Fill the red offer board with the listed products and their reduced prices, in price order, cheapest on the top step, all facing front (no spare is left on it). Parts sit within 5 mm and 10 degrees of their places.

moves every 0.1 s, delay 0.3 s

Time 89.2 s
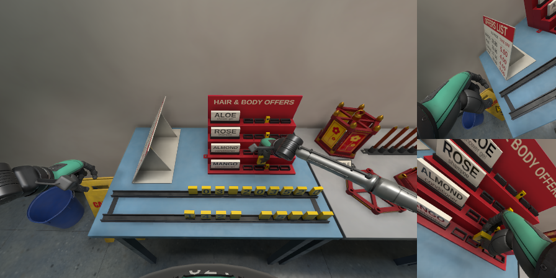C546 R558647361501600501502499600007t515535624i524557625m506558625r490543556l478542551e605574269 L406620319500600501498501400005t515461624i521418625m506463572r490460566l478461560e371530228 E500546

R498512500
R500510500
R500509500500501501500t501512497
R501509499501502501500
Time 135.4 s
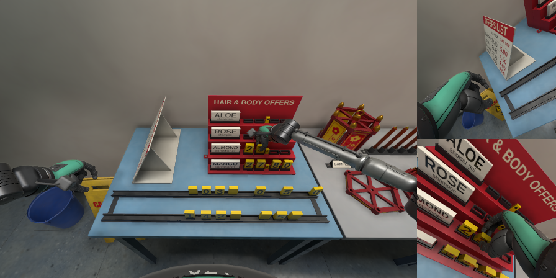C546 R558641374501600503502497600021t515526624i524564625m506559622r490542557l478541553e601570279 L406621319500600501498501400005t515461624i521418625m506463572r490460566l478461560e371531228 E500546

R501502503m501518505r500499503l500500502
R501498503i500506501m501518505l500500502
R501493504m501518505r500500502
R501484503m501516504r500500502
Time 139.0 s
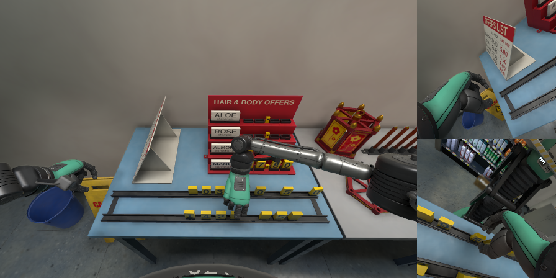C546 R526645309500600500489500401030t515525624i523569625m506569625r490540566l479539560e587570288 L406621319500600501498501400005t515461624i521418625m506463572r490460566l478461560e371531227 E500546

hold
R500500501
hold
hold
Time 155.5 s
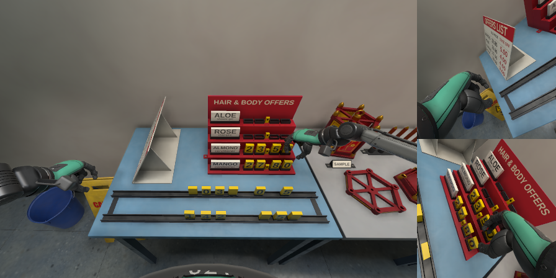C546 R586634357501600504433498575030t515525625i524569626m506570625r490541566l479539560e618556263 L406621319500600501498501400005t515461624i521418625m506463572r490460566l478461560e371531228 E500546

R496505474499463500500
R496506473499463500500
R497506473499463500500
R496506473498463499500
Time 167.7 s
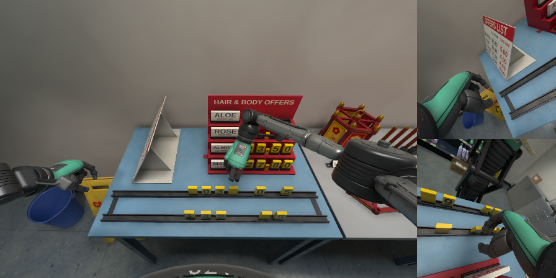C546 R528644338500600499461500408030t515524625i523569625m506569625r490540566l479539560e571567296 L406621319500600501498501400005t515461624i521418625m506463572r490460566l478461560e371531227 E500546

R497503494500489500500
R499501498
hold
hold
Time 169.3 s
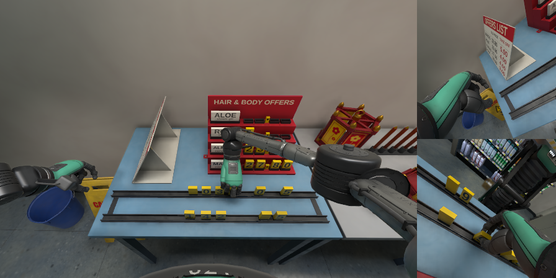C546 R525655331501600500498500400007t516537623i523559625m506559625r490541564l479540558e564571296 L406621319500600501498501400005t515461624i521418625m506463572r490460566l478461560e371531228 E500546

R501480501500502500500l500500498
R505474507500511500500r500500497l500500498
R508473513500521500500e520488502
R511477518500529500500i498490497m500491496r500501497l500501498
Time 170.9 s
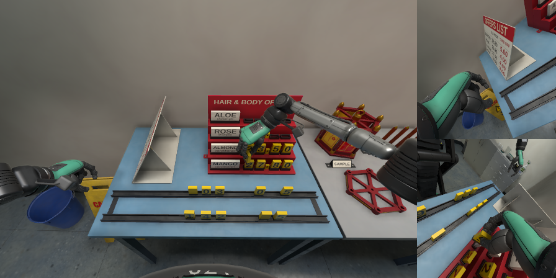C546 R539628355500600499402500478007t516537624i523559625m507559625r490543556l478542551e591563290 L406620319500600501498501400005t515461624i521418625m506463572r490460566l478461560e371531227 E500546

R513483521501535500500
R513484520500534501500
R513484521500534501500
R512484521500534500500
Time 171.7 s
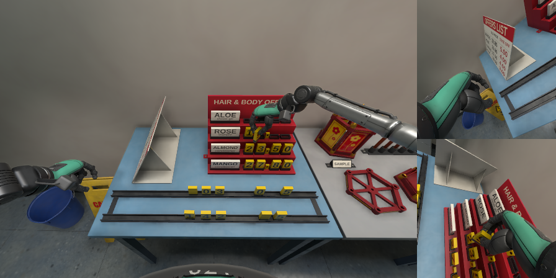C546 R550615372500600499428501569007t516538623i524559625m506559625r490543556l478542551e604556283 L406620319500600501498501400005t515461624i521418625m506463572r490460566l478461560e371531227 E500546

R512486521500534500500t501513495i499493497m500494497
R511502519500531500500t501512496i499493498
R509520516500526500500i499494498
R505534509500517500500
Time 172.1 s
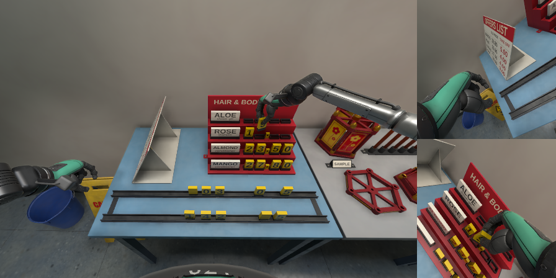C546 R555609381500600500470500595007t516537624i524559625m506559625r490543556l478542551e604551284 L406620319500600501498501400005t515461624i521418625m506463572r490460566l478461560e371531227 E500546

R502537503
R501526500
R501512499
hold
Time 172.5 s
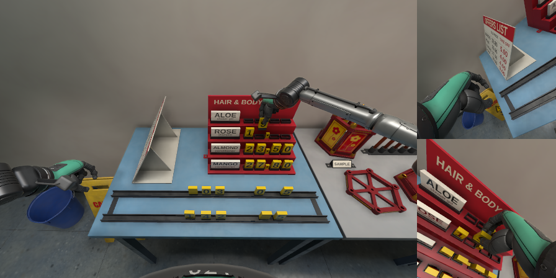C546 R558619387500600500501500600007t516537624i524559625m506559625r490543556l478542551e598555288 L406621319500600501498501400005t515461624i521418625m506463572r490460566l478461560e371531227 E500546

hold
hold
hold
R499504500
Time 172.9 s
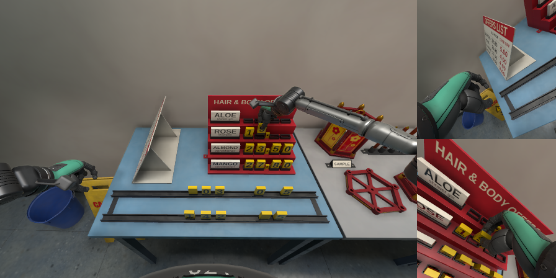C546 R558622387500600500501500600007t516537624i524559625m506559625r490543556l478542551e598557288 L406620319500600501498501400005t515461624i521418625m506463572r490460566l478461560e371531228 E500546

R499508500
R499509499
R500508499
R500509499
R500510500501500500500e499501500
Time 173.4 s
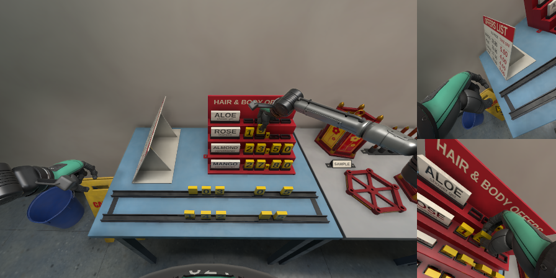C546 R558625386500600500501500600007t516537624i524559625m506559625r490543556l478542551e597558288 L406621319500600501498501400005t515461624i521418625m506463572r490460566l478461560e371531227 E500546

R500507500
R500504500501500501500
Rm500496498
hold
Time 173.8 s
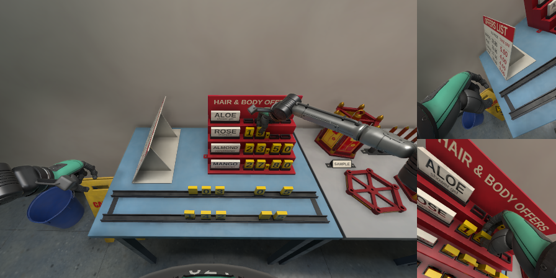C546 R558628387500600501501499600007t516537624i524559625m506558624r490543556l478542551e596558288 L406620319500600501498501400005t515461624i521418625m506463572r490460566l478461560e371531228 E500546

hold
Rt501507498i499497499m500498499
Rt500501500i500501500m499500500
R500503500t500499500m500501500
Rt500499500i500502500m500502500
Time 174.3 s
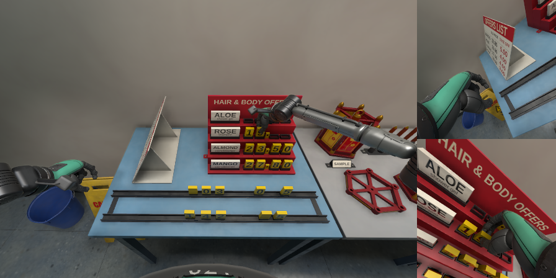C546 R558628387500600502501498600007t516537624i524559625m507558624r490543556l478542551e597558288 L406620319500600501498501400005t515461624i521418625m506463572r490460566l478461560e371531228 E500546

R501503500t500498499i500502500m500503500
Rt500498500i500503500m500505501
Rt500491500i500508500m500512502r500499504l500499502
Rt499489500m500515502r500499503l501497503
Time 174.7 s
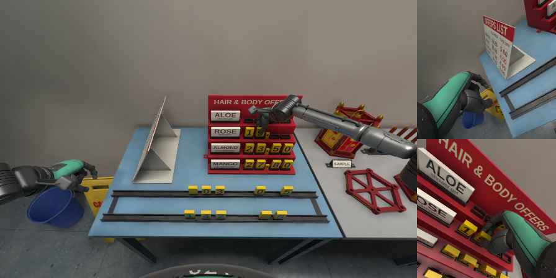C546 R558628387500600502501498600010t516534624i524560625m506558624r490543556l478542551e597558288 L406620319500600501498501400005t515461624i521418625m506463572r490460566l478461560e371531228 E500546

Rt499493500m500517503r500498507l501498505
Ri500505501m500517503r500499504l500499503
Ri500504501m501517504l500500502
Ri500504501m501517504r500500502l500500502
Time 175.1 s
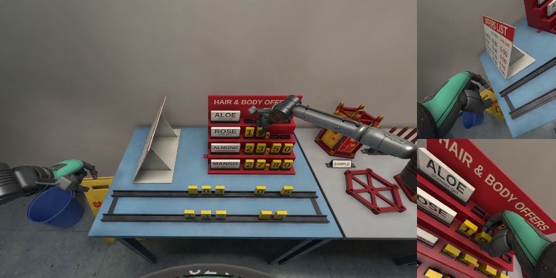C546 R558628386500600502501498600024t515525624i524566625m506562622r490542559l478540554e597558288 L406620319500600501498501400005t515461624i521418625m506463572r490460566l478461560e371531228 E500546

R501501503m501517504r500500502
R501496503m501518504r500500502
R501489503i501503500m501517504r500500502l501500502
R501480503m500516504r500500502
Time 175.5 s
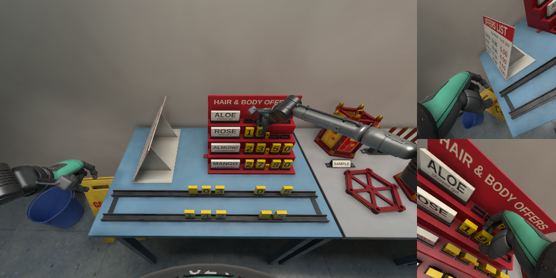C546 R558628386500600502501498600028t515524624i523568625m506566623r490541563l478539557e597558289 L406620319500600501498501400005t515461624i521418625m506463572r490460566l478461560e371531228 E500546

R500477501500498500500i500499500m500513503
R499481495499495500500m500495500
R499489487499487500500i500498500m500487498
R499499479500477500500m500487497
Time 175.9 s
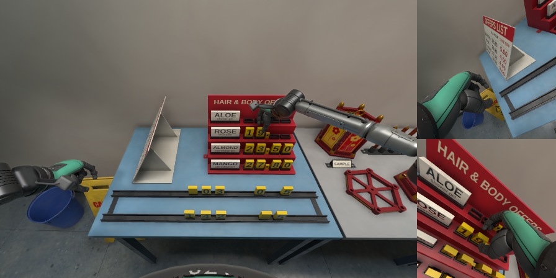C546 R558621386500600502500498600038t515524624i524571626m507584628r490541566l479539559e599556287 L406620319500600501498501400005t515461624i521418625m506463572r490460566l478461560e371531227 E500546

R499506473500469500500m500492498
R498509470500466500500
R498510470500466500500
R498511470499466500500
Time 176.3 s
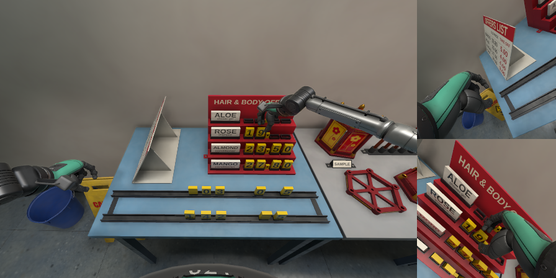C546 R558619380500600501477499597031t515524624i524569626m507571626r490541566l479539559e603554284 L406620319500600501498501400005t515461624i521418625m506463572r490460566l478461560e371531227 E500546

R497510470499465500500
R497510470499465500500e503504494
R498510470499465501500e501505496
R498511470499465500500e499506498
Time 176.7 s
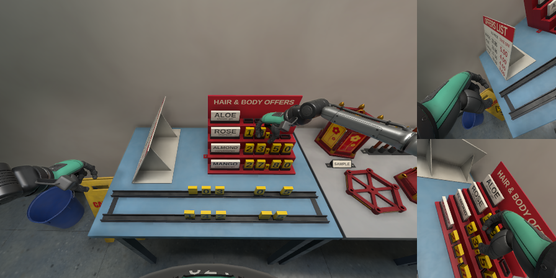C546 R557623367500600501434499575030t515524624i524569626m507569625r490541566l479539559e609555277 L406620319500600501498501400005t515461624i521418625m506463572r490460566l478461560e371531227 E500546

R498511470499465500500e497507500
R497511470499466500500
R497510470499466500500
R497511469499465500500
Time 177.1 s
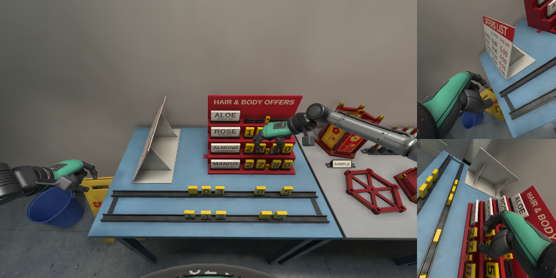C546 R555628353500600500404500529030t515524624i524569626m507569625r490541566l479539559e610558275 L406620319500600501498501400005t515461624i521418625m506463572r490460566l478461560e371531227 E500546

R498510470500465500500
R498510470500466500500
R498510470499466499500e493502507
R497510470499466499500e493501507
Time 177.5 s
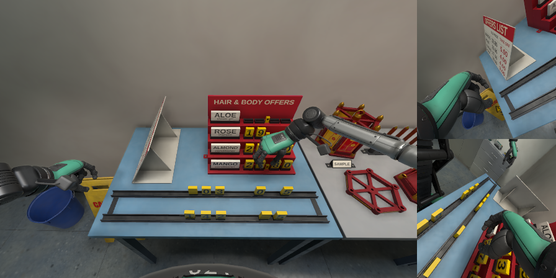C546 R554632342499600499401499486030t515524624i524569626m507569625r490541566l479539559e608560276 L406621319500600501498501400005t515461624i521418625m506463572r490460566l478461560e371531227 E500546

R497510471500466500500e493502507
R497511470500466500500
R498510470500466499500
R498510470500466499500
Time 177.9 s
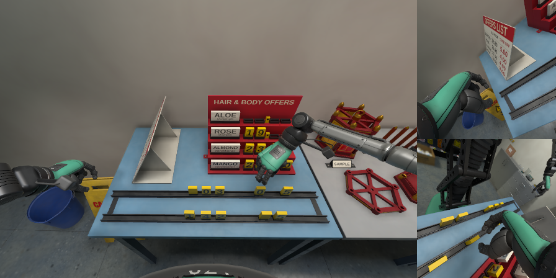C546 R553636330500600499420499441030t515524624i524569626m507569625r490541566l479539559e606561278 L406621319500600501498501400005t515461624i521418625m506463572r490460566l478461560e371531227 E500546

R498510470500466500500
R497510470500466500500
R497513474500470499500e494502505
R498518480499477499500
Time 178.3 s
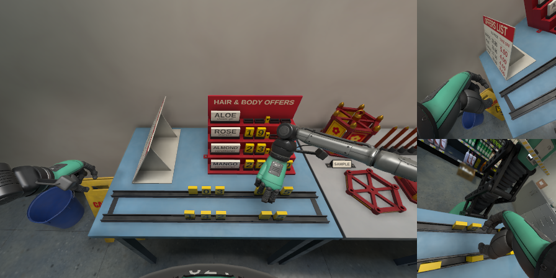C546 R552641316500600500463500407030t515524624i524569626m507569625r490541566l479539559e604563279 L406621319500600501498501400005t515461624i521418625m506463572r490460566l478461560e371531228 E500546

R499517488499486500500
R500511494500494500500
hold
R500501500500500500500
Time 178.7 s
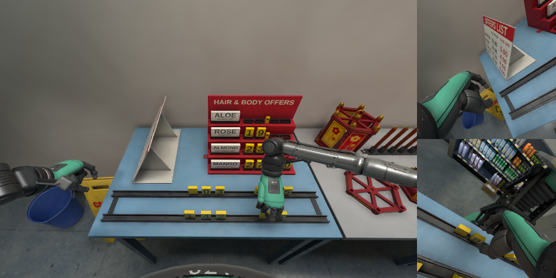C546 R551647307500600499497499400030t515524624i524569626m507569625r490541566l479539559e601565281 L406621319500600501498501400005t515461624i521418625m506463572r490460566l478461560e371531228 E500546

hold
hold
hold
R500509499t500505500i500493500m500495500
R499518499499501500500t500510500i500488500m500489500
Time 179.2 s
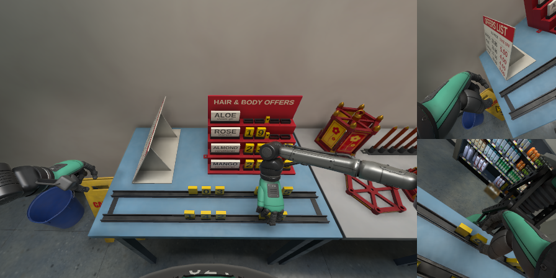C546 R551649307500600500499500400030t515524624i524569626m507569625r490541566l479539559e601565281 L406621319500600501498501400005t515461624i521418625m506463572r490460566l478461560e371531228 E500546

R499518499t500511500i500494500
R500510501t500504500i499494500m499495500
R500504500t500504500m499497500
Rt500503499i499496499m500498499
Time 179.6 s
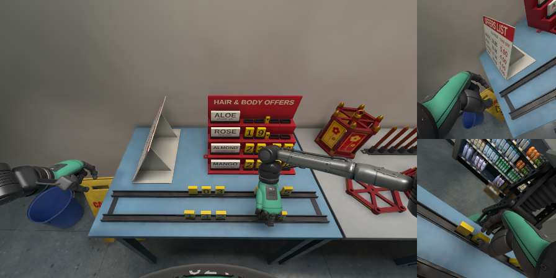C546 R551653307500600499498499400017t515530624i524561626m507562625r490541566l479539559e600567281 L406621319500600501498501400005t515461624i521418625m506463572r490460566l478461560e371531228 E500546

Rt501512496i499493497m500494497r500500498l500500498
Rt502518493i498490496m500491496r500500497
R500498500t502515494i499492497m499493497l501500497
R500495500t502515495i499492497m499492497r500500497
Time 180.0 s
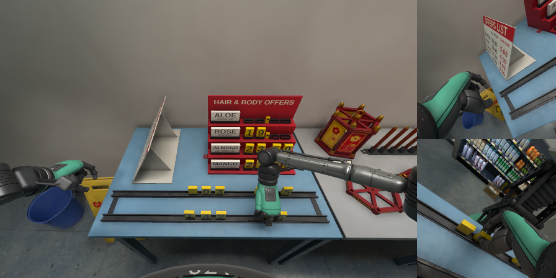C546 R551655307500600499498499400008t515535624i523558625m506558625r490541565l479539559e598568281 L406621319500600501498501400005t515461624i521418625m506463572r490460566l478461560e371531228 E500546

R500488500r500500497l501501497
R501478501
R502464504500504500500m500493497r500500497l500500498
R503454509500510500500t501514495i498493498l500500498
